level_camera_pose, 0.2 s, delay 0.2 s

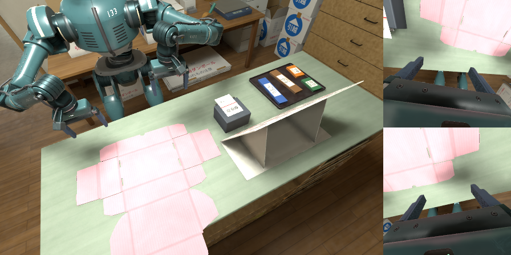R -414 554 429, 7 100 3, -94 7 -34, 110. L -109 492 562, -8 100 -2, -94 -8 -35, 110. Base. Camera 695, -5 80 60, 100 6 0
R396639357507600503406507466110 L473623390492600498406492465110 B500500500

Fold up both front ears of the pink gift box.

R397643356507600503406507466070 L473630388492600498407492465070
